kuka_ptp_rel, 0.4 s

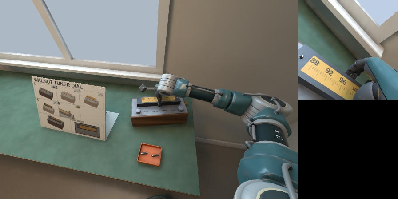R joints 66 55 -74 111 42 -76 68, 567 -194 932, -1 -1 -100, 98 -18 0, 65, tips 15 7 125, 24 87 126, 7 87 125, -10 42 58, -22 41 53. Torso joints 709. Base. Camera 131 -25 1431, 66 -17 -73, -26 -97 0

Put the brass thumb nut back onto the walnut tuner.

PTP_REL {A1 0.60, A2 0.27, A3 0.42, A4 0.54, A5 0.76, A6 -0.74, A7 -0.28}
GRIP(64.4)
SET_thumb({thumb_x 0.0, thumb_y 1.1, thumb_z 0.0})
SET_middle({middle_x 0.0, middle_y -1.1, middle_z 0.0})
SET_ring({ring_x 0.1, ring_y -0.8, ring_z 4.4})
SET_little({little_x 0.5, little_y -1.1, little_z 4.4})
